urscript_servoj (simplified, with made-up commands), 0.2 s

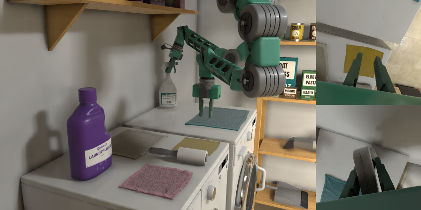R joints 21 -8 50 72 153 126 89, 516 -355 221, 31 20 -93, 53 -85 -1, 32. L joints -48 -55 35 120 43 -123 1, 148 71 102, 0 0 -100, -100 0 0, 30. Torso joints 525. Base. Camera -215 1291 471, 42 -87 -24, -90 -43 -1
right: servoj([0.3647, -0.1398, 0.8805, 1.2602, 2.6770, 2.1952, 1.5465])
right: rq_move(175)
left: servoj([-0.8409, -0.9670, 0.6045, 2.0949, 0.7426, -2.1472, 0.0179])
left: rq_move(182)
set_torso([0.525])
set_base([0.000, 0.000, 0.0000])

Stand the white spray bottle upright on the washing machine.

right: servoj([0.3690, -0.1349, 0.9025, 1.2644, 2.6607, 2.2312, 1.5281])
right: rq_move(255)
left: servoj([-0.8407, -0.9650, 0.6041, 2.0929, 0.7418, -2.1462, 0.0170])
